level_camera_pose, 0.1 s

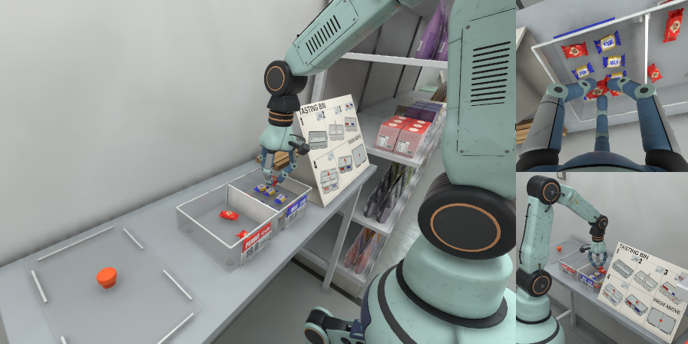R 66 314 567, -1 100 -2, -100 -1 -9, 22, tips 0 -18 146, 15 9 146, -18 11 146. Base. Camera 413, 4 47 88, 100 -8 0
R516579392499600498400499491022t500500500i500500500m500500500 B500500500

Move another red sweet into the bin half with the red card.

R506578383500600497401500488006t500506498i497498499m507493497
